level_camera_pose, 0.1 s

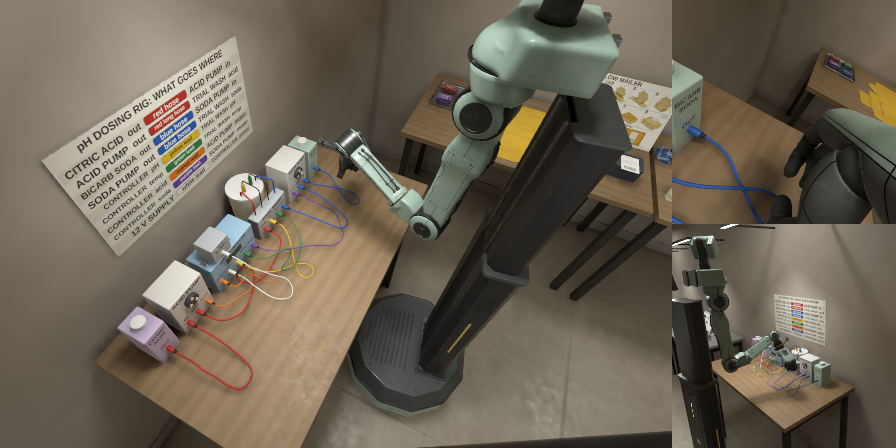R 64 945 1004, -18 98 1, 49 9 87, 12, tips 22 34 129, 23 78 131, 8 53 90, -13 49 79. Base. Camera 1976, 2 78 62, 100 -3 0
R516736501482598501549509587012t500500500i500500500m500500500r500500500 B500500500

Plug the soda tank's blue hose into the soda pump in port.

done
